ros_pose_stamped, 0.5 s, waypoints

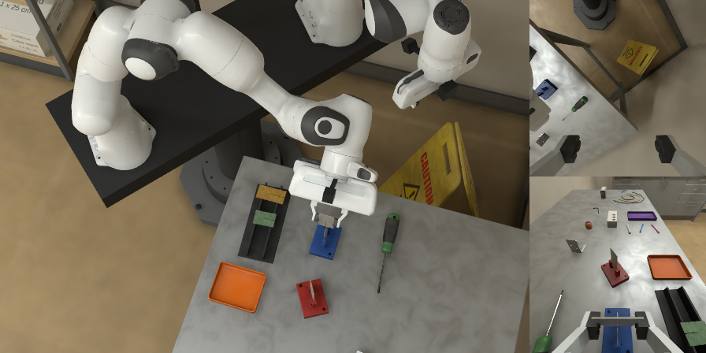R 633 -77 149, 56 -66 -50, -77 -64 0, 36. L 566 245 321, 0 0 -100, 0 100 0, 80. Camera 1180 -481 1869, -38 18 -91, 53 84 -5
right_pose: {position: {x: 0.6331, y: -0.0765, z: 0.1487}, orientation: {x: 0.786, y: -0.365, z: 0.452, w: 0.212}}
right_gripper: {position: 0.0356}
left_pose: {position: {x: 0.5656, y: 0.2448, z: 0.3213}, orientation: {x: 0.000, y: 1.000, z: 0.000, w: 0.000}}
left_gripper: {position: 0.0800}

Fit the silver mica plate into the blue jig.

right_pose: {position: {x: 0.6320, y: -0.0756, z: 0.1381}, orientation: {x: 0.784, y: -0.364, z: 0.455, w: 0.214}}
right_gripper: {position: 0.0256}
